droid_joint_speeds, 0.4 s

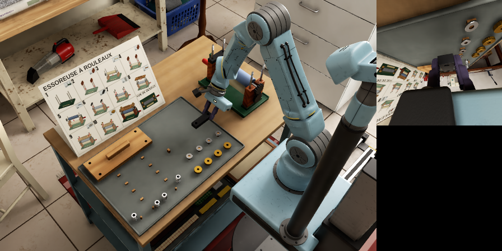R joints 0 31 -7 128 45 47 21, 455 57 83, 1 49 -87, -100 1 0, 25. Torso joints 498. Base. Camera -168 756 1168, 45 -43 -78, -69 -72 0

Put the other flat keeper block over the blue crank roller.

[-0.10, -0.49, -0.17, -0.18, -0.70, 0.55, 0.51, 1.00, 0.000, 0.000, 0.000, 0.000]
